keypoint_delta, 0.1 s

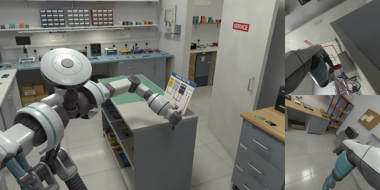R -343 423 449, 0 100 0, 92 0 -39, 119, tips 21 -14 152, 30 130 154, 6 130 155. L 250 845 1746, -48 11 87, -87 6 -49, 0, tips 22 -47 134, 28 -64 135, 8 -56 79. Base. Camera 1825, 0 38 93, 100 0 0

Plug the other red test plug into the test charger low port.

R500500500t500500500 L501501500500500499500500499t505482491i503515490m500500500 B500500500
